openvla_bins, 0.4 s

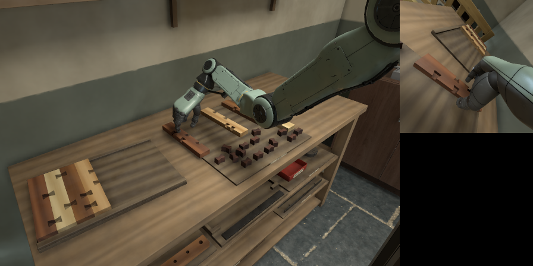R -59 -26 1077, -13 75 65, -78 33 -53, 34, tips 20 20 149, 19 93 150, 8 53 90, -13 48 80. Base. Camera 649, 0 -83 -56

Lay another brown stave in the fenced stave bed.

128 129 129 128 128 128 75 128 128 128 128 128 128 128 128 128 128 128 128 128 128 128
